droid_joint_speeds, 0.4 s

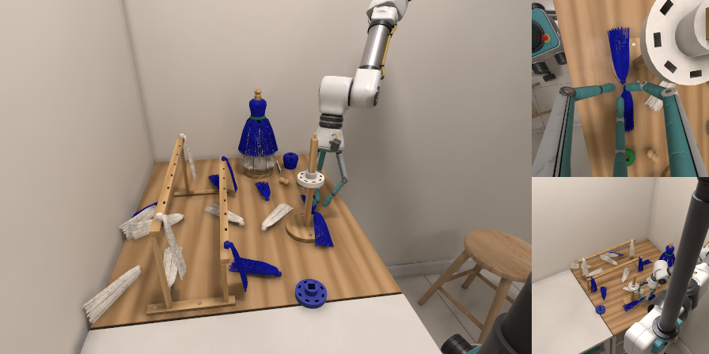R joints 79 87 -130 117 62 -32 94, 356 -439 54, 18 19 -97, 61 -79 -5, 22, tips 0 -18 200, 15 9 200, -15 8 199. Torso joints 535. Base. Camera 765 137 518, -34 -80 -49, -92 39 1

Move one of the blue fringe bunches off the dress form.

[0.02, -0.10, 0.02, -0.09, 0.25, -0.04, -0.15, 0.88, 0.000, 0.000, 0.000, 0.000, 0.000, 0.000, 0.000, 0.000, 0.000, 0.000, 0.000, 0.000, 0.000]
